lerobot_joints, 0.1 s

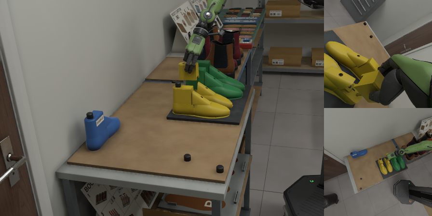R joints -46 129 89 4 93, 573 -457 188, 18 -31 -93, 87 49 0, 34, tips 17 22 124, 23 72 126, 6 71 125, -10 43 56. Torso joints 745. Base. Camera 1765 684 746, -61 -68 -41, -73 69 -7
{"j1.pos": -45.8, "j2.pos": 128.5, "j3.pos": 89.4, "j4.pos": 4.5, "j5.pos": 93.1, "grip.pos": 36, "thumb_x.pos": 17.4, "thumb_y.pos": 22.0, "thumb_z.pos": 124.3, "index_x.pos": 22.6, "index_y.pos": 71.6, "index_z.pos": 125.5, "middle_x.pos": 5.7, "middle_y.pos": 70.9, "middle_z.pos": 125.4, "ring_x.pos": -9.9, "ring_y.pos": 43.2, "ring_z.pos": 56.0, "t1.pos": 745.4, "forward.pos": 0.0, "left.pos": 0.0, "turn_left.pos": 0.0}

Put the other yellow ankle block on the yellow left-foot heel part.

{"j1.pos": -45.7, "j2.pos": 128.4, "j3.pos": 89.3, "j4.pos": 4.5, "j5.pos": 93.0, "grip.pos": 20, "thumb_x.pos": 20.9, "thumb_y.pos": 67.0, "thumb_z.pos": 103.3, "index_x.pos": 20.4, "index_y.pos": 44.2, "index_z.pos": 116.5, "middle_x.pos": 5.2, "middle_y.pos": 47.5, "middle_z.pos": 115.4, "ring_x.pos": -9.9, "ring_y.pos": 43.3, "ring_z.pos": 56.0, "t1.pos": 742.0, "forward.pos": -0.2, "left.pos": 0.0, "turn_left.pos": 0.0}
